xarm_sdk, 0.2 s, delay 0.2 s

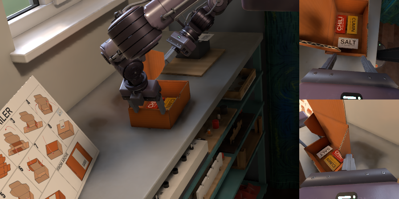R 504 -106 120, 50 65 -57, 80 -60 0, 0. L 432 132 75, 6 -44 -90, -99 -14 0, 78. Base. Camera -320 1284 774, 49 -76 -44, -87 -48 -14
right.set_servo_cartesian([504.0, -106.2, 119.9, 179.6, -55.1, 53.4])
right.set_gripper_position(0)
left.set_servo_cartesian([432.2, 132.2, 75.3, -180.0, -26.2, -81.7])
left.set_gripper_position(601)
base.move(0.0, 0.0, 0.0)

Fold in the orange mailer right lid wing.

right.set_servo_cartesian([498.7, -66.0, 117.3, 179.9, -55.1, 53.4])
left.set_servo_cartesian([431.4, 133.3, 62.9, -180.0, -25.0, -81.6])
base.move(0.1, 0.0, 0.0)
